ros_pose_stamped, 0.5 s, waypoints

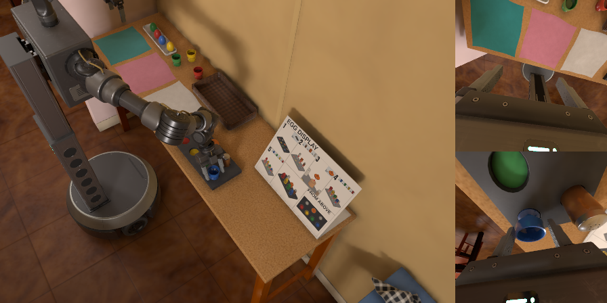R 334 -644 49, -4 -42 -91, 100 -9 0, 65. L 385 201 351, 0 0 -100, 0 -100 0, 110. Camera -174 -1389 1486, 35 46 -82, 80 -60 1
right_pose: {position: {x: 0.3337, y: -0.6435, z: 0.0493}, orientation: {x: 0.720, y: 0.660, z: -0.158, w: 0.144}}
right_gripper: {position: 0.0654}
left_pose: {position: {x: 0.3849, y: 0.2009, z: 0.3515}, orientation: {x: -1.000, y: 0.000, z: -0.001, w: 0.001}}
left_gripper: {position: 0.1100}

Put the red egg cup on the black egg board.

right_pose: {position: {x: 0.3401, y: -0.6268, z: 0.1173}, orientation: {x: 0.721, y: 0.661, z: -0.153, w: 0.140}}
left_pose: {position: {x: 0.3849, y: 0.2010, z: 0.3513}, orientation: {x: -1.000, y: 0.000, z: -0.001, w: 0.001}}
